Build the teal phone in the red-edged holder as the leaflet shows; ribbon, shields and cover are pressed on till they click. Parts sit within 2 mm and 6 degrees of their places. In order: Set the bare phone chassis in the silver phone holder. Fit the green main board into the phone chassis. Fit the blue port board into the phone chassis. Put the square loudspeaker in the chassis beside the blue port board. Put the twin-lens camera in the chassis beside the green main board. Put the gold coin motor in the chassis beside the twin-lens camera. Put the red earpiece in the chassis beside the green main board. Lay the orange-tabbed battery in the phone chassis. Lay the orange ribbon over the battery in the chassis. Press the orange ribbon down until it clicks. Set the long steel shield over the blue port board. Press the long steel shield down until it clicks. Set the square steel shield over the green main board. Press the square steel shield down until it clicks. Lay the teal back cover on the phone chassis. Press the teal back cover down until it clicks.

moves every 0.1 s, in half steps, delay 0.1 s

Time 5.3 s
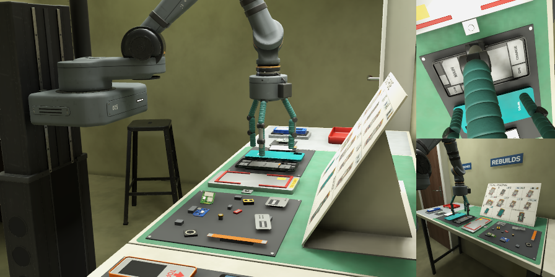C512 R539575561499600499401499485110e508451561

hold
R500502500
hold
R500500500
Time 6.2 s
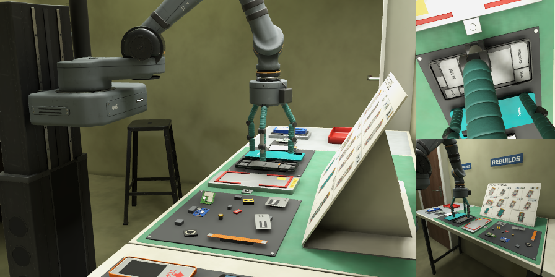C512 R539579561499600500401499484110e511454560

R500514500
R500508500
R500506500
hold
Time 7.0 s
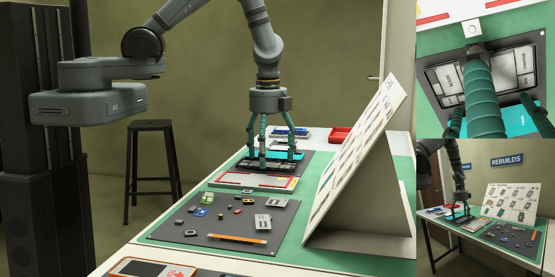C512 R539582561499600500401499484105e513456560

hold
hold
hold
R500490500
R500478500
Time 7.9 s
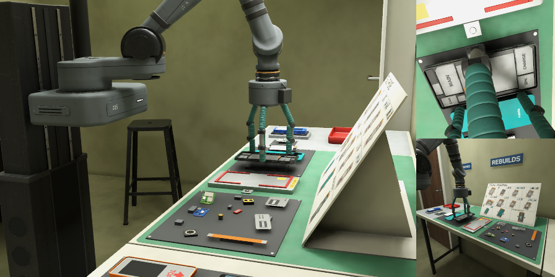C512 R538575559500600500401500484102e507450557

R473500423
R468500411
R466500411
R468502417498500499500
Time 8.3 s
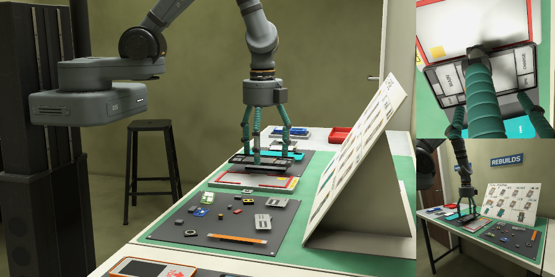C512 R531575541500600501401500484102e504449544

R477508439
R484512462
R491512481
R498510493
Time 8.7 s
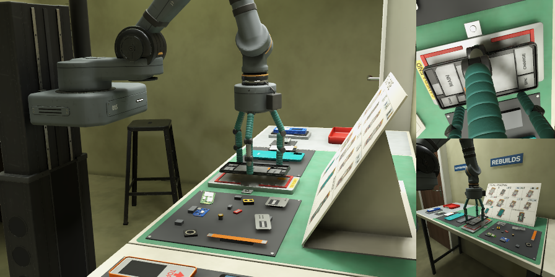C512 R527577529500600500401500484102e504450536

hold
hold
hold
R499510502
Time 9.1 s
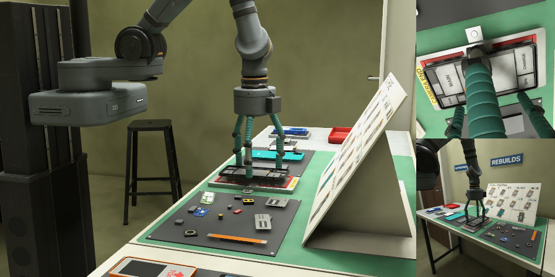C512 R527578529500600500401500484102e504450536

R499518502500498500500
R499516502
R500510500
R500506500
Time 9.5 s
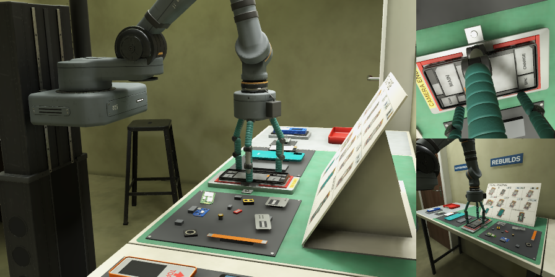C512 R527581529500600500402500483102e506452535

R500504500
hold
R500502500500500500505
hold
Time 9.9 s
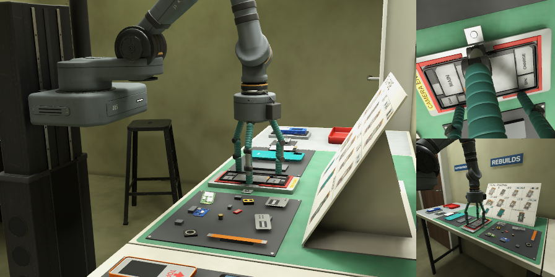C512 R527582529500600500402500483102e507453535

hold
hold
hold
hold
R500488500
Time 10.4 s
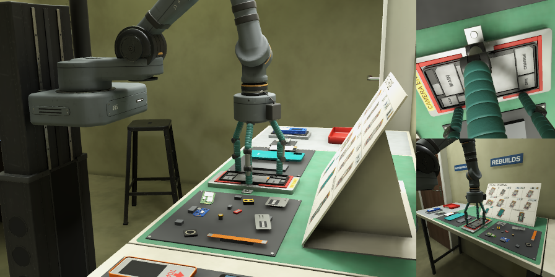C512 R527582529500600500402500483107e507453535

R500474500500502500460
R495462496502510501460
R490458491505518504460
R480474477507526504460
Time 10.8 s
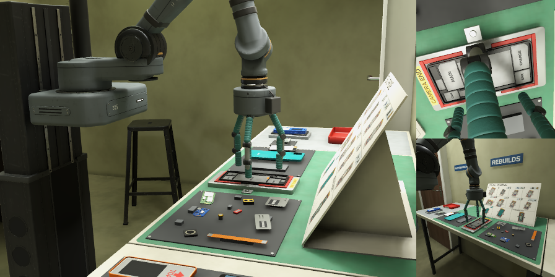C512 R526576529500600501401500488099e501448535

R467492463508530507460
R457500454510532507460
R455500449508532507462
R453500446507532506500
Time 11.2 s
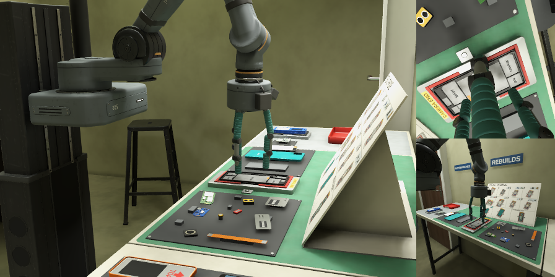C512 R519573520496600508401495511065e497447525

R451500448508532509500
R451502448507532511500
R453502446505532510500
R455500449505532510500
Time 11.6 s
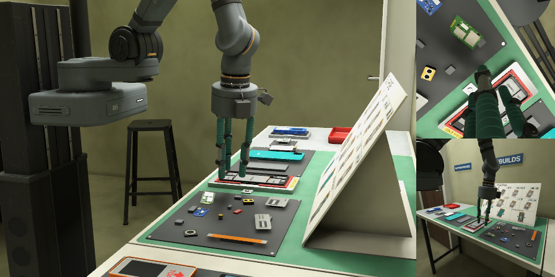C512 R508573509493599515407488535040e491448513

R455500453505532510500
R467506463505532510500
R478510477505528510500
R491510489502518507500
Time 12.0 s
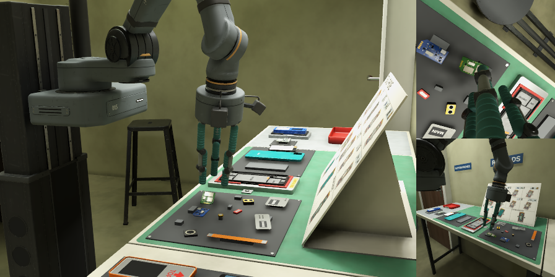C512 R500574499490597522419479555040e488451503

R497508495
R500504500499502502500
hold
hold
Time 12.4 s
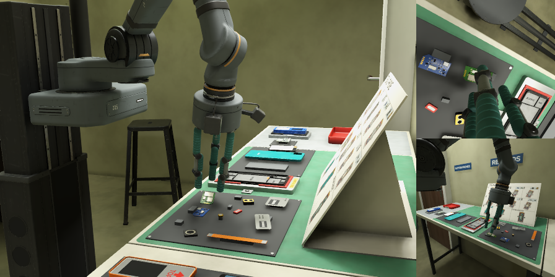C512 R499575498489597523424476560040e488452502

hold
R498508501500500492500
R493514502501502484500
R492516500501504482500
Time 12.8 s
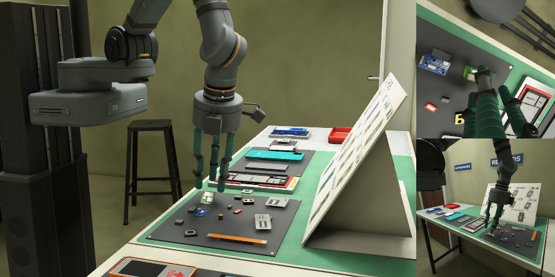C512 R499577499492597523423479560040e486452500

R494514500501504484500
R496514501501502490500
R499512502
R501510502
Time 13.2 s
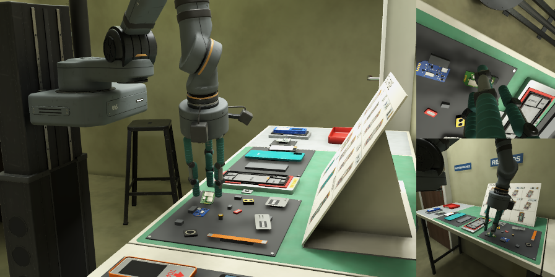C512 R498580499503597524422487562040e484453497

R501506502
hold
hold
R500500500500500500490
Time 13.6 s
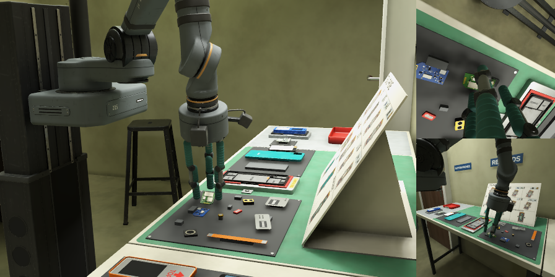C512 R498581499503597524422487562040e484453497

hold
hold
hold
hold
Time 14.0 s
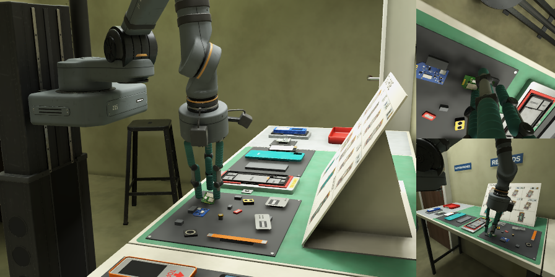C512 R498581499503597524422487562030e484453497

hold
R500500500500500500510
hold
hold
hold
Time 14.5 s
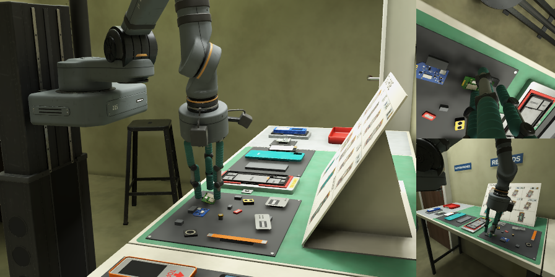C512 R498581499503597524422487562039e484453497

hold
hold
R500484500
R500468500
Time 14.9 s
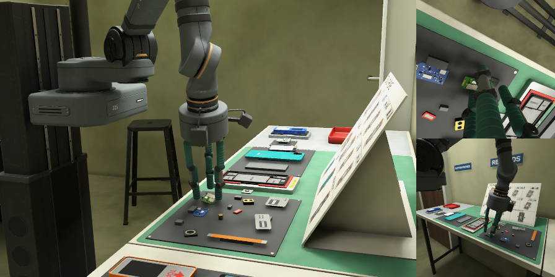C512 R498580499503597524422487562040e484452497

R499468498
R498478493
R500494492
R499506496
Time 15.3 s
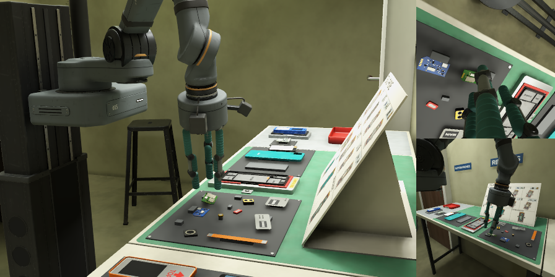C512 R498575498503597524422487562040e481449499

R500508500
hold
R500500500
hold
R500500500500498500524
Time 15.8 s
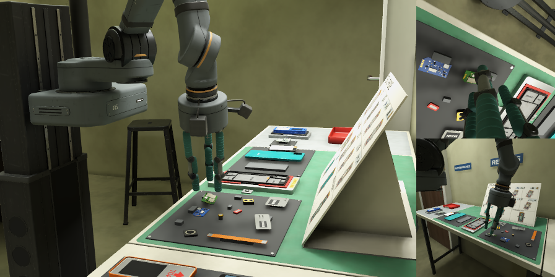C512 R498576498503597524422487562040e482450499

R500500500498490499500
R500500500496480499500
R500498500496470499500
R498498499498464499500
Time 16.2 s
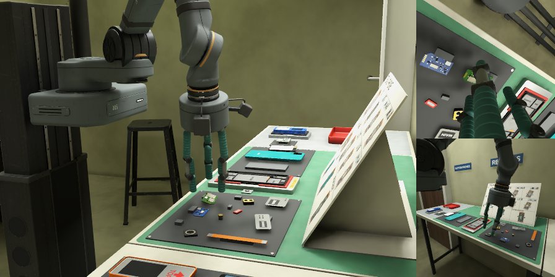C512 R498576498500597523414488550064e483450500

R499500498498462499500
R501502498498462501500
R500500500498462501500
R500500500500462500500
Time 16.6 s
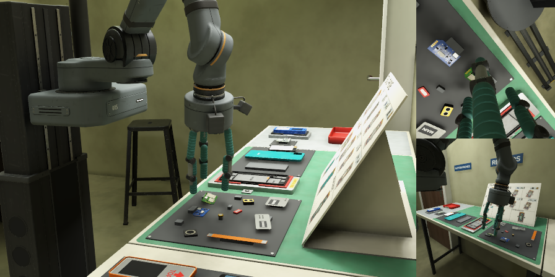C512 R497576498493598520403489523064e485450502

R498500499500462500500
R499500498500464500500
R501500498500464500500
R500500500501462502500
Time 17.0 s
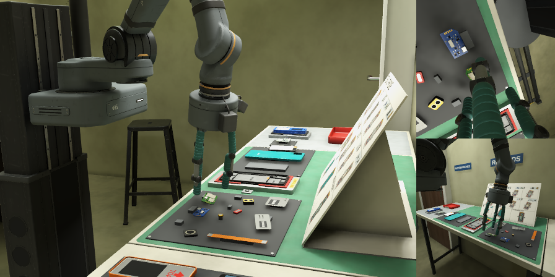C512 R497576497488598518401489494064e487450503

R500500500501462502500
R501500498501462502500
R499500498504462501500
R498500499504462501500
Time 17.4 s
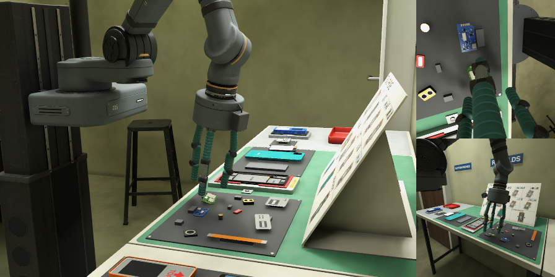C512 R497576497482597515407488465064e490451504

R498500499503464503500
R500500500505464504500
R500500500505462504500
R501500498505464504500
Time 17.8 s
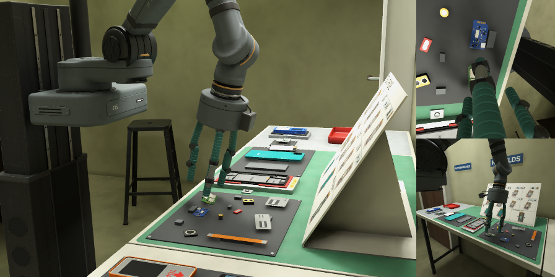C512 R497576497476596512421488439064e493453505

R500500500506468502500
R500500500504476501500
R498500499501488502500
hold
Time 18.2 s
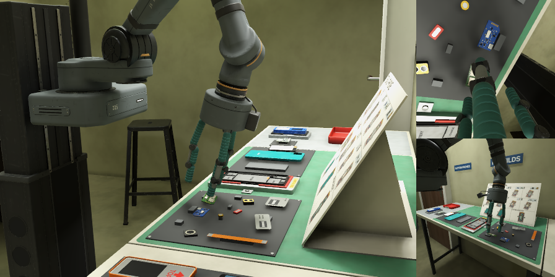C512 R497575497472595510434489426064e494453506

hold
R495514503502500501500
R493524504
R493522502501502502500
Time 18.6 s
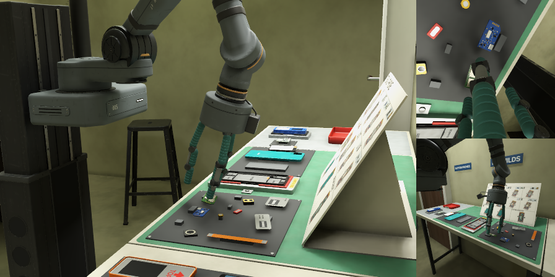C512 R496578497471595511434489426064e496455505

R494514500
R496508501
R498504501
R500502500
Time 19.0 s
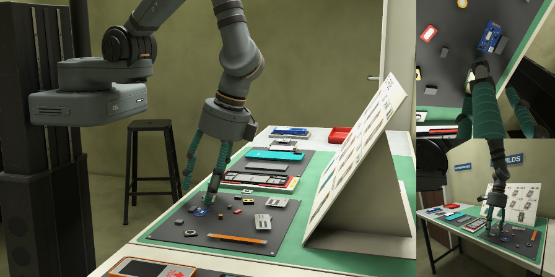C512 R495580497470595512434488426064e497457504

R500502500
R500502500500500500491
hold
hold
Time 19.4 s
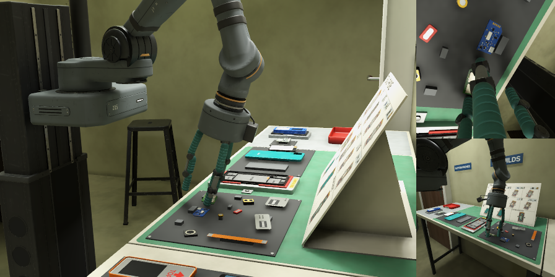C512 R495581497470595512434488426058e497457503

hold
hold
hold
R500488500
R500478500
